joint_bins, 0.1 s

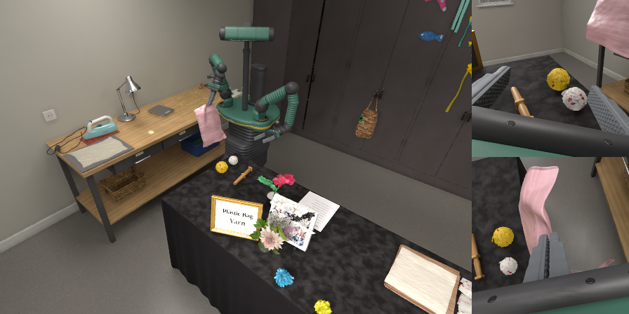R joints 49 17 104 96 136 -71 61, 459 16 430, 52 1 -85, 0 -100 -1, 2. L joints 96 43 4 141 69 80 -21, 298 368 193, 95 -30 -11, -32 -89 -31, 110. Torso joints 586. Base. Camera 1758 1392 1266, -62 -54 -57, -66 75 1

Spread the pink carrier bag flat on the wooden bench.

128 128 129 128 128 128 128 1 128 128 128 128 128 128 128 255 128 130 114 128
